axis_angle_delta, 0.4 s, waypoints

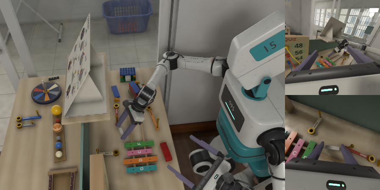R 616 -142 24, 51 9 -85, 19 -98 0, 73. L 413 179 268, 58 -81 -7, -74 -56 38, 128. Base. Camera 650 701 1165, -12 -68 -72, -99 17 0

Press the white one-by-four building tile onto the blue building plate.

right position: 0.0 0.0 -0.8; rotation: 0.35 -0.88 0.30 0.2; gripper: 3.3
base: 0.0 0.0 0.0
